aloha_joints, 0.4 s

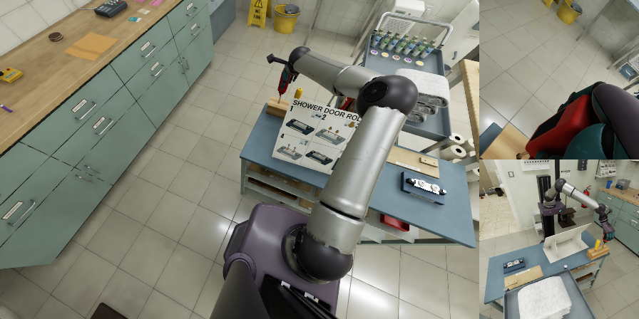R joints -1 60 41 62 116 -38 -133, 732 254 982, 1 5 -100, 99 15 2, 35, tips 22 22 124, 20 73 125, 4 72 125, -12 66 122, -28 69 110. Torso joints 715. Base. Camera 1 179 1579, 40 17 -90, 39 -92 0
[-0.016, 1.039, 0.709, 1.089, 2.033, -0.658, -2.313, 0.37, 0.022, 0.022, 0.124, 0.020, 0.073, 0.125, 0.004, 0.072, 0.125, -0.012, 0.066, 0.122, -0.028, 0.069, 0.110, 0.715, 0.000, 0.000, 0.000]

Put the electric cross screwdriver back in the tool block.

[-0.043, 1.083, 0.639, 1.105, 1.999, -0.579, -2.250, 0.21, 0.022, 0.050, 0.115, 0.020, 0.055, 0.120, 0.004, 0.063, 0.123, -0.012, 0.065, 0.121, -0.028, 0.069, 0.110, 0.717, 0.000, 0.000, 0.000]
